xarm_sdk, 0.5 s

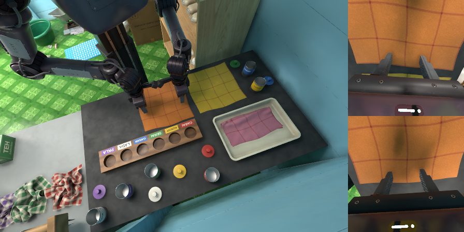R 209 -101 28, 0 1 -100, 89 -45 0, 59. L 296 67 26, 0 0 -100, -89 45 0, 60. Base. Camera 621 -205 693, -36 23 -91, 68 73 -8
right.set_servo_cartesian([209.4, -101.0, 28.3, -179.9, -0.4, 63.1])
right.set_gripper_position(453)
left.set_servo_cartesian([295.9, 66.6, 25.9, -180.0, 0.3, -117.1])
left.set_gripper_position(463)
base.move(0.0, 0.0, 0.0)

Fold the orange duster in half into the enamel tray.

right.set_servo_cartesian([209.3, -102.7, 13.6, -179.9, 0.1, 63.1])
left.set_servo_cartesian([295.2, 66.5, 13.4, -179.9, 0.3, -117.1])
base.move(-0.1, 0.1, 0.0)
